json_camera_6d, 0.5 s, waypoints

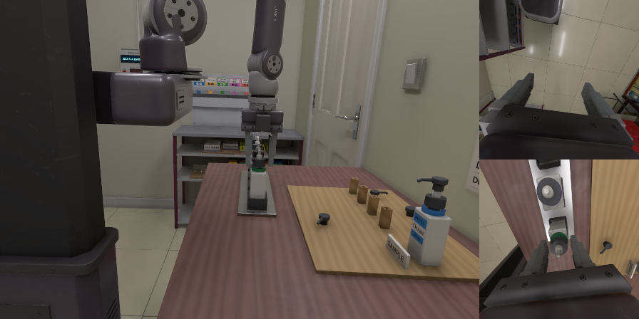R 48 1 724, -4 97 25, 100 4 1, 44. L -569 -233 963, -4 97 25, -100 -3 -2, 94. Base. Camera 310, 4 -97 -25
{"right": {"position": [0.048, 0.001, 0.724], "rotation": [-0.002, -0.253, 0.968, 0.999, 0.040, 0.013], "gripper": 0.044}, "left": {"position": [-0.569, -0.233, 0.963], "rotation": [0.010, 0.250, -0.968, -0.999, -0.034, -0.019], "gripper": 0.094}, "base": [0.000, 0.000, 0.000]}

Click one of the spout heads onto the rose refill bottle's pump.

{"right": {"position": [0.058, -0.041, 0.707], "rotation": [-0.264, -0.252, 0.931, 0.964, -0.030, 0.266], "gripper": 0.045}, "left": {"position": [-0.569, -0.233, 0.963], "rotation": [0.010, 0.250, -0.968, -0.999, -0.034, -0.019], "gripper": 0.094}, "base": [0.000, 0.000, 0.000]}
